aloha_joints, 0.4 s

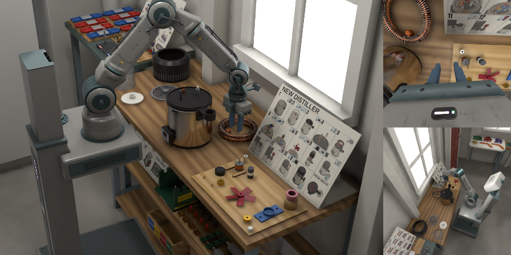R joints 12 33 -16 103 12 45 -46, 521 -208 148, -1 0 -100, 21 -98 0, 32. Torso joints 525. Base. Camera -460 -1819 1363, 37 75 -55, 90 -44 0
[0.207, 0.583, -0.284, 1.804, 0.212, 0.793, -0.810, 0.30, 0.525, 0.000, 0.000, 0.000]

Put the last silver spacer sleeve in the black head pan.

[0.306, 0.766, -0.274, 1.683, 0.267, 0.727, -0.813, 0.30, 0.525, 0.000, 0.000, 0.000]
